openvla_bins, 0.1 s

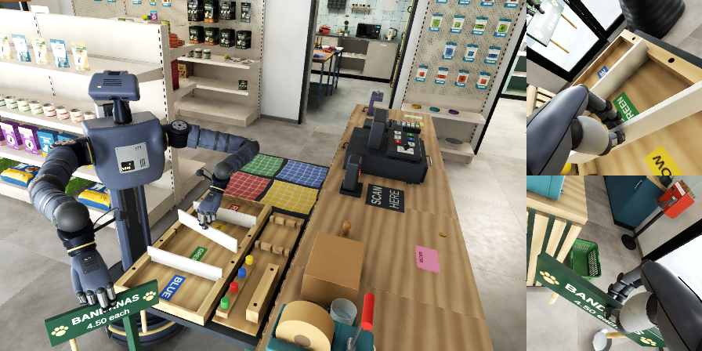R -376 304 807, -5 87 48, 61 41 -68, 6, tips 15 36 124, 23 57 125, 6 56 124, -10 42 56, -22 42 51. L -223 192 1319, -3 89 45, 46 -39 80, 3, tips 15 -37 125, 24 -54 126, 6 -56 126, -10 -43 56, -22 -42 51. Base. Camera 929, 5 -87 -49

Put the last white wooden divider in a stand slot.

128 128 128 128 128 128 0 128 128 128 128 128 128 128 128 128 128 128 128 128 128 128 128 128 128 127 125 128 0 128 128 128 128 128 128 128 128 128 128 128 128 128 128 128 128 128 128
